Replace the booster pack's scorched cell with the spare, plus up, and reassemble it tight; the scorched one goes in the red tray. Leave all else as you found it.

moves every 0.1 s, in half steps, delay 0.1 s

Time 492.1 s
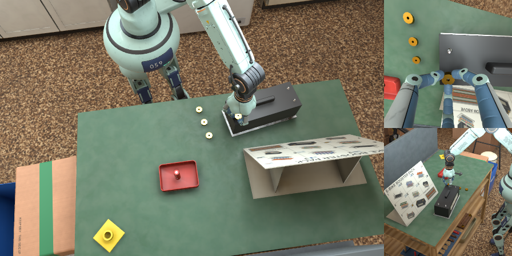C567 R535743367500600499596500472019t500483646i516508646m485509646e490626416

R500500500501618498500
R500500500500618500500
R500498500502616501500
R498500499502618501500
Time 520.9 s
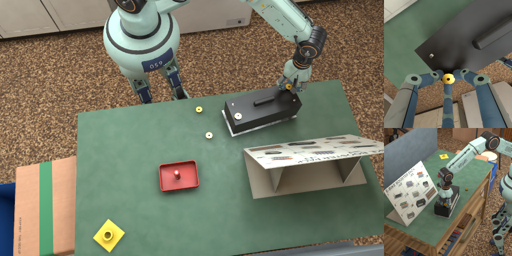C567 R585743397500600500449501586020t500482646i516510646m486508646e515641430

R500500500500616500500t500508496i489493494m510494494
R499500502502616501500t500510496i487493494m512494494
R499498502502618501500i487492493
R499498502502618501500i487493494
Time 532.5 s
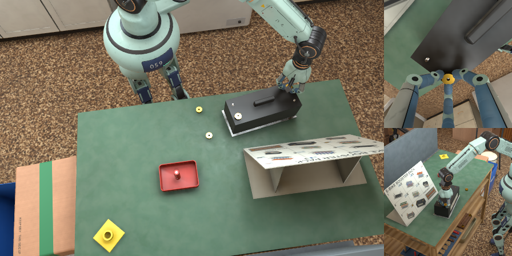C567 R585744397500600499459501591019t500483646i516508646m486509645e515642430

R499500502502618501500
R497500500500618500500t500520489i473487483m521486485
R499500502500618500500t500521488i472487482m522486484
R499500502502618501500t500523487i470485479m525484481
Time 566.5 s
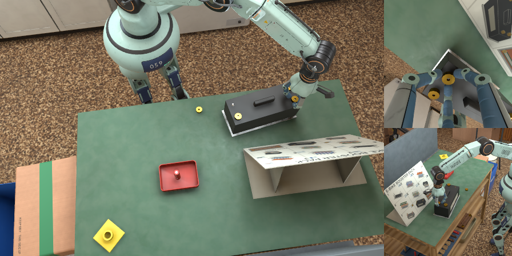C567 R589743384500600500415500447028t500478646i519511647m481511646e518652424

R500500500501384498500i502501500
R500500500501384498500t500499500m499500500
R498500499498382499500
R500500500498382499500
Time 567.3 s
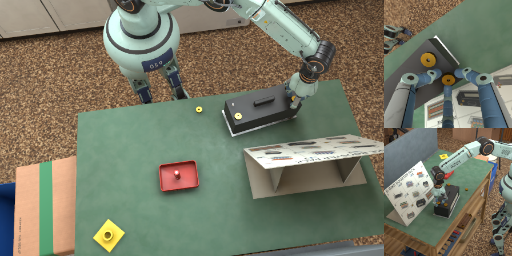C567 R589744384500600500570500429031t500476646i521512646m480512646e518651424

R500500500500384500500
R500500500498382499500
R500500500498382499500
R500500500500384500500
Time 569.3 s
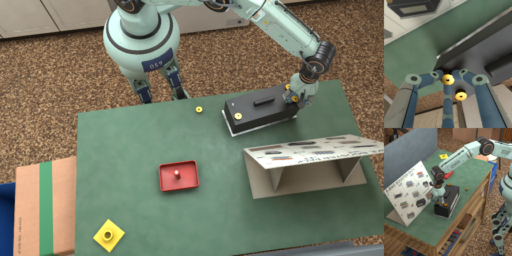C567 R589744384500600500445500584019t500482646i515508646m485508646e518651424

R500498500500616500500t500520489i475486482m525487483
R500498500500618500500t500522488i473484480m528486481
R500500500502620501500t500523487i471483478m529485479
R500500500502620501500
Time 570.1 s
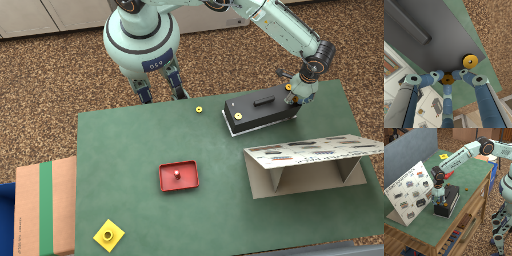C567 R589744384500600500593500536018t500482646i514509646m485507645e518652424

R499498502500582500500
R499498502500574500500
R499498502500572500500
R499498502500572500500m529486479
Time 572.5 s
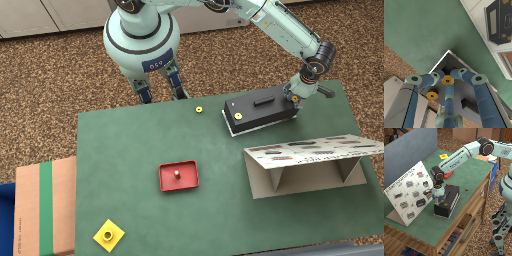C567 R589744383500600500414500449018t500484645i514506645m486511646e518652423

Rt501521488i466496478m525475478
hold
Rt501515492i476493485m520481485
Rt500505498i492499497m506494497
Rt500499500i501501500m499500500
Rt500497500i502502500m497501500
R499500502t500495500i505504500m495502500
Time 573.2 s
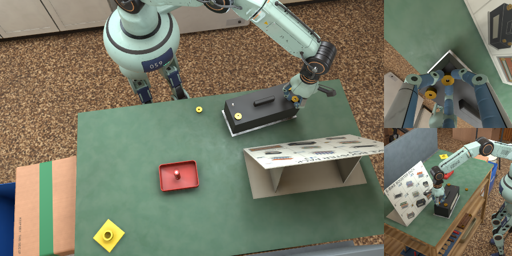C567 R589744383500600500416500446021t500482646i516507646m484512646e518652423

Rt500490500i508506500m492502500
Rt500492501i509507500m492502500
Rt500495501i505504501m495501501
Rm498500501
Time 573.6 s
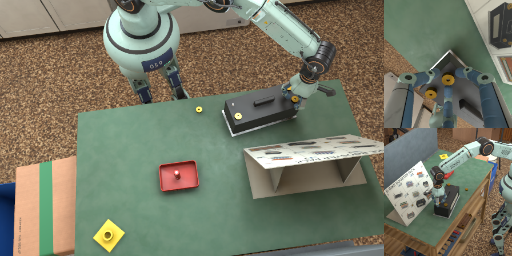C567 R589744383500600500416500447038t500473646i524513646m477514646e518652423

hold
Ri499500500
hold
R500498500
R500484500
R500468500500498500500
R494454501500488500500
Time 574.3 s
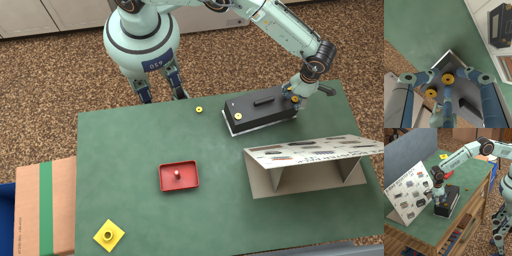C567 R589742383500600500416500447040t500472647i524514647m476514647e518651424

R482450501500478500500
R453466503500472500500
R423488503500466500500
R393496503500458500500
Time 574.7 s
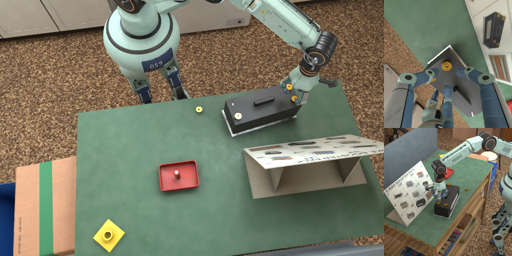C567 R582733384500600500426500432040t500472647i524514647m476514647e510638425

R375498504500452500500
R365498504500450500500
R366500505499450502500
R366500505500450503500
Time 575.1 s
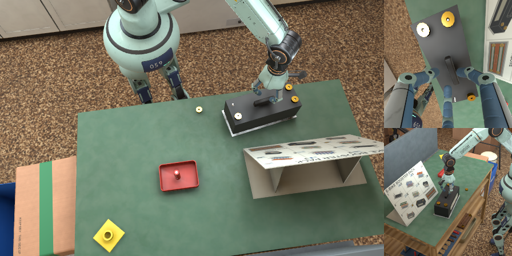C567 R558733385501600500452500413040t500472647i524514647m476514647e497624427

R366498505500448503500
R365498504500448503500
R365502504500448503500
R370510503500446503500
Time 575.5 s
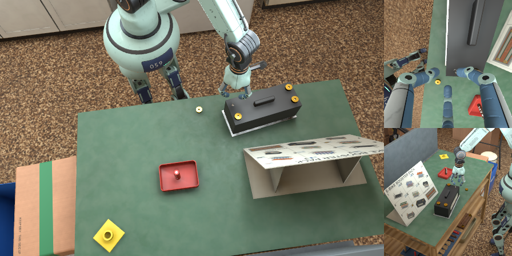C567 R525733387501600500494500400040t500472647i524514647m476514647e477610431

R380522503499444502500
R409554502499444502500
R440584500500446503500
R471600499500452503500
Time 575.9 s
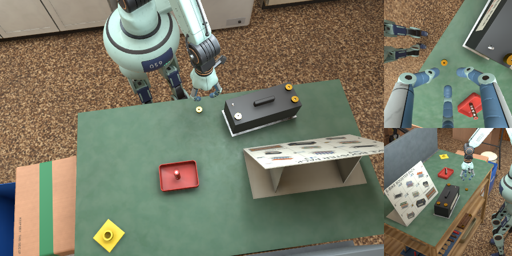C567 R503739388501600500530499405040t500472647i524514647m476514647e471608431

R493596500499460502500
R499574502499472502500
R500542500500484500500
R500518500500492500500
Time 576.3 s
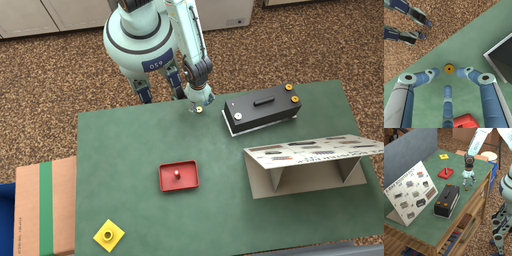C567 R499759388500600500557501418039t500472647i524514647m476514647e478618418

hold
R500500500498500499500
hold
hold
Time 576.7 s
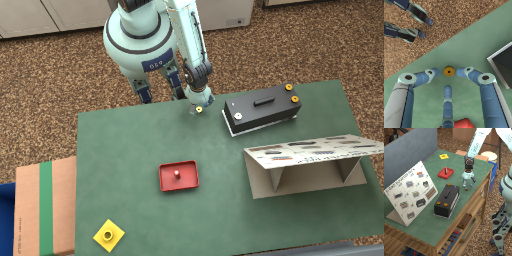C567 R499761388500600500561500420039t500472647i524514647m476514647e479619417

hold
hold
R501508498
R502518497
R504526498
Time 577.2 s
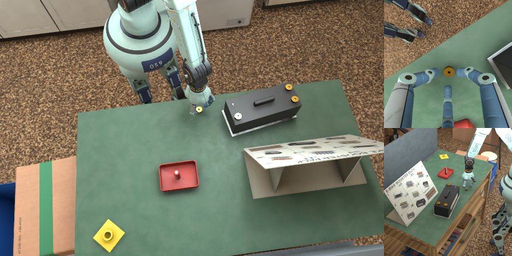C567 R500763388500600500560500420039t500472647i524514647m476514647e480621415

R504528498m501500500
R501524498t500504499i495497498m506497498
R500518500t500503500i498499500m502499500
R500510500500498500500t500504499i495497499m505497498
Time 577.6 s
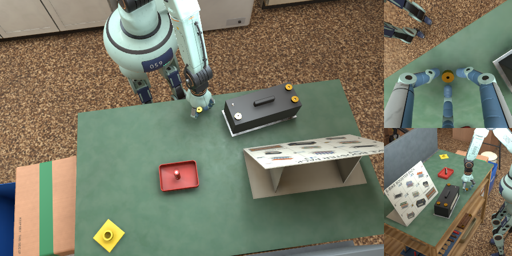C567 R500768387500600500560500420033t500475646i521512646m479512646e482624412

R500504500t500499500i501501500m499500500
Rt500499500i501500500
Rt500503501i497498501m502499501
Ri498498501
Rt500504500i497498500
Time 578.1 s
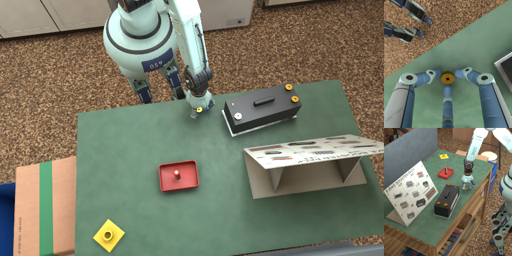C567 R500769387500600500561500421031t500476647i520512646m480511646e483625412

Rt500505500i496497500m504498500
Rt500505500i495498500m504498500
Rt500505500i496498500m504498500
Rt500501499i499500499m501499499
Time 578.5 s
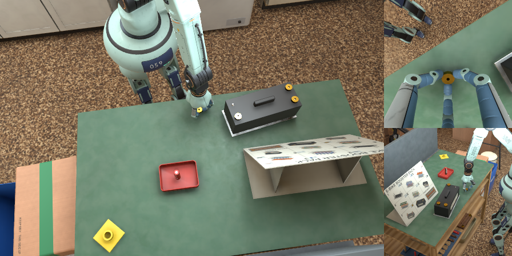C567 R500769387500600500561500421022t500481647i517510647m483510647e483625412

Rt500505498i494496497m506496497
Rt500509496i489493494m511493494
Rt500510496i488493494m512493494
hold
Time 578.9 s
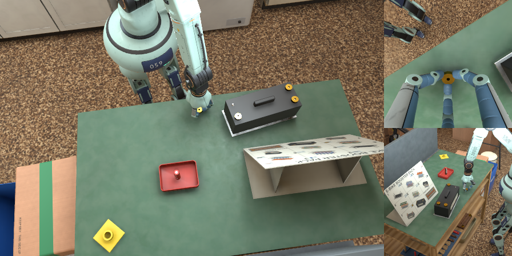C567 R500769387500600500561500421020t500482647i516509646m484509646e483625412

Ri488493494
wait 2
R500490500500488500500
R500478500500472500500
R500458500500446500500
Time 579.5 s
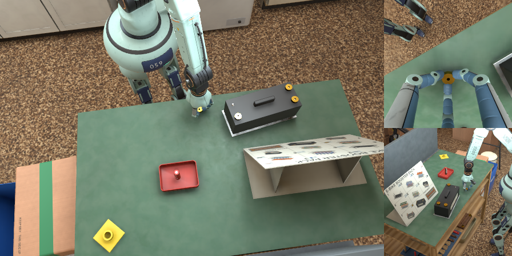C567 R500766387500600500569500428020t500483647i516509646m484509646e482623413

R500438500500420500500
R500424500500402500500
R503418500500392500500t500510495i486492493m513494494
R506420499500388500500
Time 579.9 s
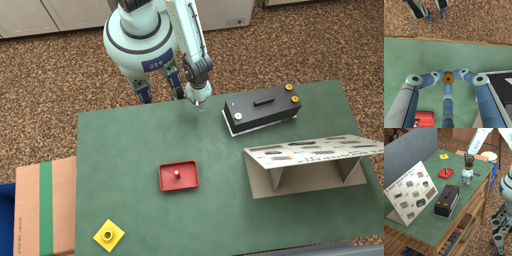C567 R500751387500600500599500490020t500483647i516509646m485509646e475613423

R512426497499388502500m513494493
R525438493499386502500i486491492
R536450492502384501500
R548466489502386501500
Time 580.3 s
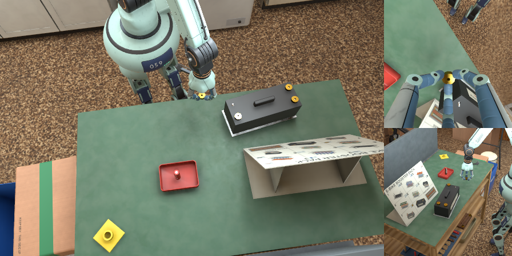C567 R505737386500600500572500569019t500483646i516509646m485509646e471608431

R561478485500386500500
R572490484500390500500
R579496484500390500500
R576500484498398499500
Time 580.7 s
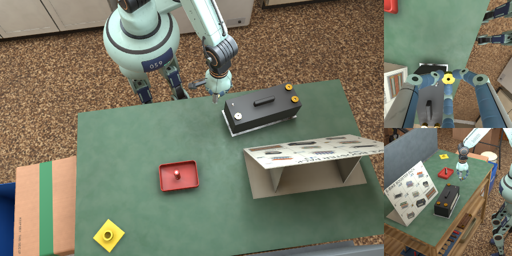C567 R518733383499600500506500600019t500483646i516509646m485509646e475610430

R566500485500410497500
R547500490500434497500
R528500496500460500500
R511500498500482500500
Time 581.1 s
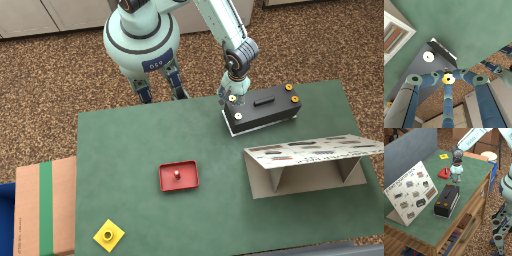C567 R531733380499600500446500584019t500483646i516509646m485509646e484616427

hold
hold
hold
hold
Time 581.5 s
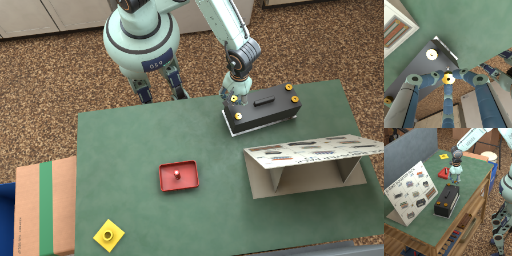C567 R532733380500600500444500583019t500483646i516509646m485509646e484616427

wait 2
R501514498
R501526498
R501528498
R500526500
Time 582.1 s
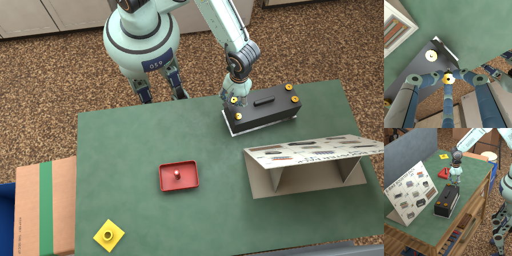C567 R532736380500600500444500583019t500483646i516509646m485509646e485617425

R500522500i485493492m511494494
R500516500
R500508500
hold
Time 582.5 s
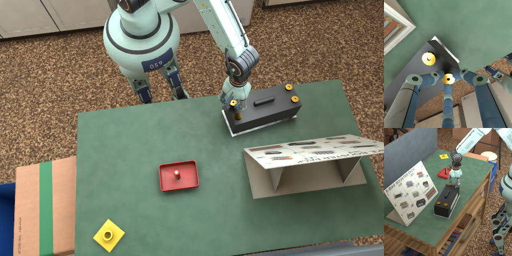C567 R532741380500600500444500583019t500483646i516509646m485509646e487619424

hold
R500500500
R500502500
R500504500
R500504500
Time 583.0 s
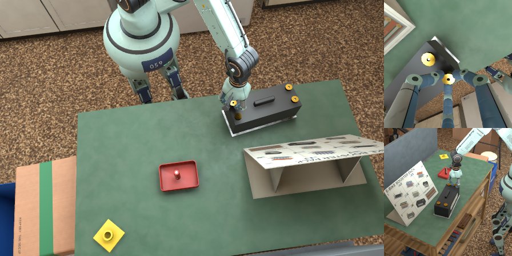C567 R532742380500600500444500583019t500483646i516509646m485509646e487619423

R500504500i486491492m513494494
R500504500500508500500
R501502498500550500500
R501502498500594500500
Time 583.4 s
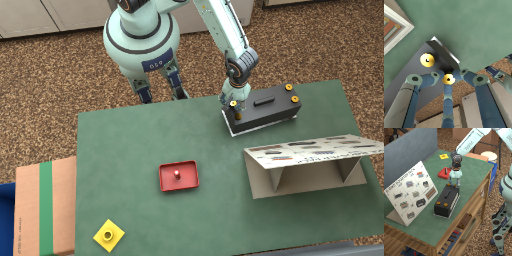C567 R532743380500600500451500587019t500483646i516509646m485509646e487620423

R498502499500612500500
R498502499500616500500
R498502499500618500500
R498500499500618500500
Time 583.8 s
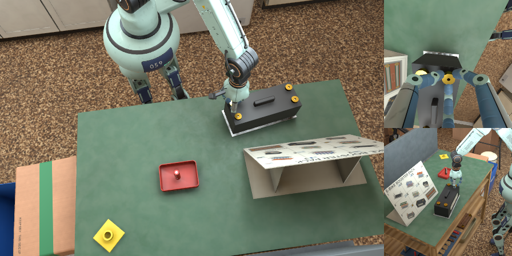C567 R532743380500600500522501598019t500483646i516509646m485510646e487620423

R498500499500618500500
R498502499500620500500
R497502500501616498500
R499500502501616498500t501509496i485493492m511492494
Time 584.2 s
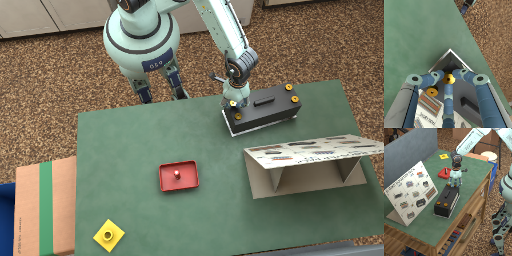C567 R531743380499600499590501543019t500483646i517509646m486510646e487620423

R499500502502618501500
R499500502502618501500
R499500502500618500500
R499500502500616500500
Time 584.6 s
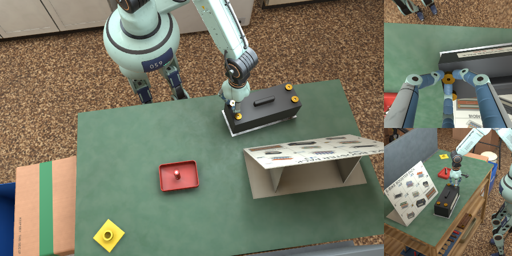C567 R531743380499600500590501456019t500483646i516509646m485509646e487620423

R500500503500618500500
R502500501500616500500
R502500501501616498500
R502500501501616498500
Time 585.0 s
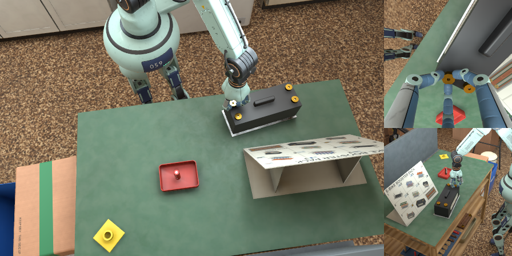C567 R531743380500600500522500402019t500483646i516509646m485509646e487619423

R502500501500618500500
R502500501500618500500
R502500501500616500500
R503500500502618501500
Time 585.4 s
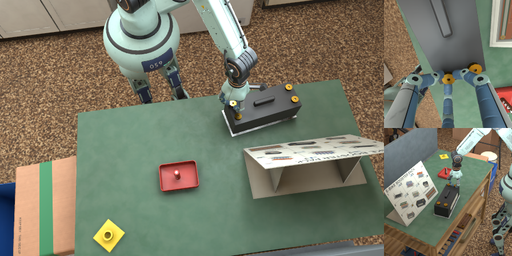C567 R531743380500600500429500429019t500483646i516509646m485509646e487619423

R503500500500618500500
R501500498500618500500t501507497i489494495m509495496
R501500498500616500500t500502499i496498499m503498499
R501500498500600500500t500499500i501501500m499500500
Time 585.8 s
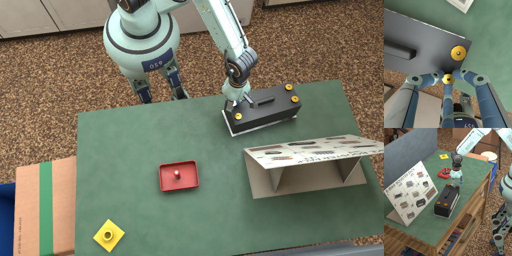C567 R532743380500600500401500511020t500483646i516509646m485509646e487620423

R501500498500518500500t500497500i503502500m497501500
R500500500500430500500t500496500i503502500m496502500
R500502500500390500500
R500500500500384500500
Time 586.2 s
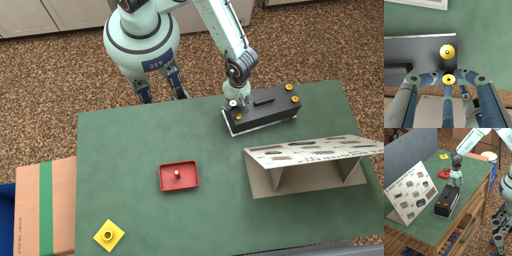C567 R532743380500600500400500505027t500479646i519511646m481511647e487620423

R498498499500382500500t500498500
R498498499498382499500t500498500i501500500m499500500
R497500500500382500500
R499500502500382500500m499500500
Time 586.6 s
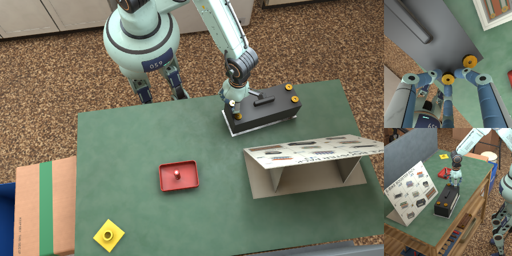C567 R532742380500600500426500433030t500477646i520512647m480512647e487619423

R500500500500384500500
R500500500500382500500
R500500500500382500500
R500500500500384500500
